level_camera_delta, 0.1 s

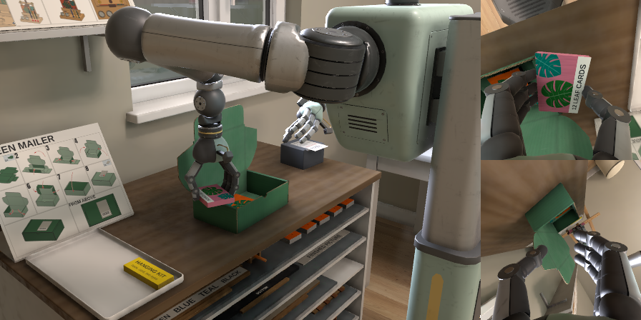R 160 430 1426, -57 47 -67, 50 -45 -74, 43, tips 0 -31 145, 23 30 147, 0 30 147, -23 30 147. L -77 483 1118, 0 100 -2, -89 -1 -47, 69, tips 0 43 145, 23 -44 147, 0 -44 147, -23 -44 147. Base. Camera 1382, 0 34 94, 100 1 0

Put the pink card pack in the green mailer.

R500500500t500500500i500499500m500499500r500500500 L530501551501481500485t500486498i500509500m500507500r500508500 B500500500
